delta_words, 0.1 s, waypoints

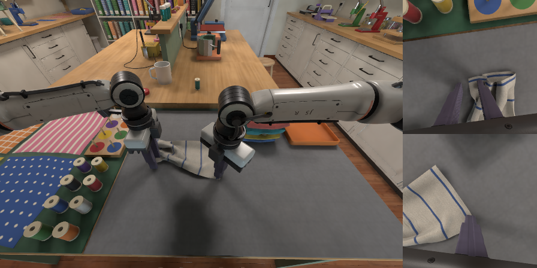R 55 423 240, -3 100 3, 71 5 -71, 0. L -155 420 288, 0 100 0, 0 0 100, 33. Base. Head 0 46. Camera 1256, 0 72 70, 100 0 0

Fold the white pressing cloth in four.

R down 1 L right 0 tipaway 0 B500500500 E500505
